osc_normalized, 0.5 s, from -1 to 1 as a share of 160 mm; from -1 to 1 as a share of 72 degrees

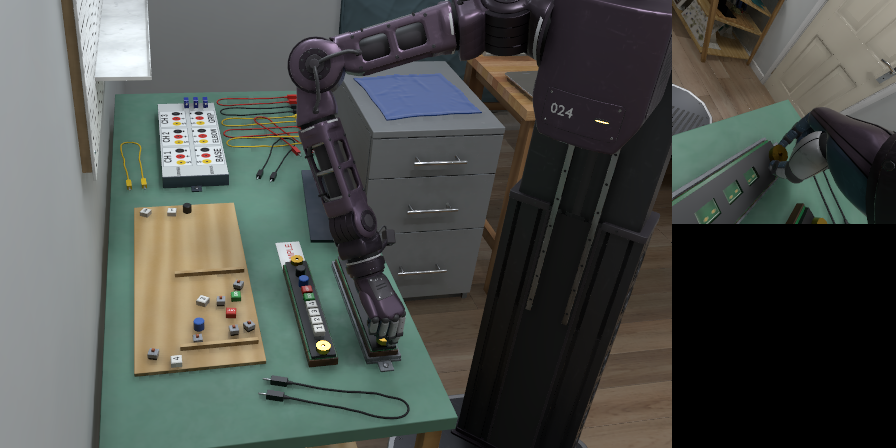R 325 -182 45, 0 0 -100, 37 93 0, 9, tips 12 24 104, 13 54 105, 5 37 58, -8 33 52, -17 33 47. Base. Camera 1223 225 896, -73 -42 -54, -54 84 7

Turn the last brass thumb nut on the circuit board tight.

[-0.006, -0.012, 0.000, 0.002, -0.002, -0.591, 1.00, 0.000, 0.006, -0.001, -0.003, 0.008, 0.003, 0.001, 0.001, -0.018, 0.001, -0.001, -0.016, -0.003, 0.002, -0.013, 0.000, 0.000, 0.000]
